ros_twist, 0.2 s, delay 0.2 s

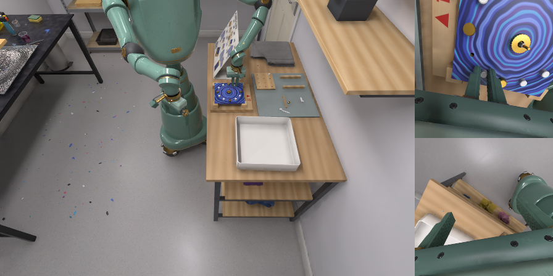R 598 -153 1058, 0 0 -100, -89 -45 0, 110. L 323 297 868, -1 0 -100, -37 -93 0, 13. Base. Camera 1249 -270 1797, -54 22 -82, 39 92 -2

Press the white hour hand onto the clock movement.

right_twist: {linear: {x: 0.000, y: 0.000, z: 0.000}, angular: {x: 0.00, y: 0.00, z: 0.00}}
right_gripper: {position: 0.110}
left_twist: {linear: {x: 0.001, y: 0.005, z: 0.023}, angular: {x: 0.00, y: 0.00, z: 0.03}}
left_gripper: {position: 0.026}
cmd_vel: {linear: {x: 0.000, y: 0.000}, angular: {z: 0.00}}
